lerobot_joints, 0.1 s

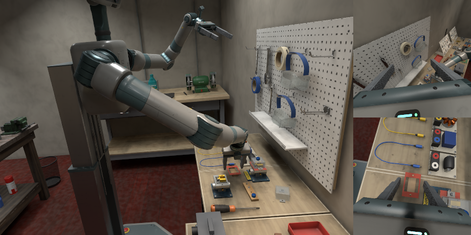R joints 58 15 -93 70 -100 48 -39, 610 49 36, 0 43 -90, 100 1 0, 79. L joints 65 63 -22 112 -84 73 0, 624 314 693, 63 -63 -46, -71 -71 0, 128. Torso joints 862. Base. Camera 364 -1041 700, -3 95 -32, 100 0 -9
{"right_j1.pos": 58.0, "right_j2.pos": 15.1, "right_j3.pos": -93.1, "right_j4.pos": 69.7, "right_j5.pos": -99.6, "right_j6.pos": 47.8, "right_j7.pos": -39.0, "right_grip.pos": 62, "left_j1.pos": 65.3, "left_j2.pos": 62.6, "left_j3.pos": -22.1, "left_j4.pos": 112.0, "left_j5.pos": -83.6, "left_j6.pos": 73.5, "left_j7.pos": 0.3, "left_grip.pos": 100, "t1.pos": 862.4, "forward.pos": 0.0, "left.pos": 0.0, "turn_left.pos": 0.0}

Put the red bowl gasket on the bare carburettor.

{"right_j1.pos": 57.4, "right_j2.pos": 14.7, "right_j3.pos": -93.1, "right_j4.pos": 68.5, "right_j5.pos": -99.5, "right_j6.pos": 47.4, "right_j7.pos": -39.9, "right_grip.pos": 62, "left_j1.pos": 65.3, "left_j2.pos": 62.6, "left_j3.pos": -22.1, "left_j4.pos": 112.0, "left_j5.pos": -83.6, "left_j6.pos": 73.5, "left_j7.pos": 0.3, "left_grip.pos": 100, "t1.pos": 862.5, "forward.pos": -0.1, "left.pos": -0.1, "turn_left.pos": 0.0}
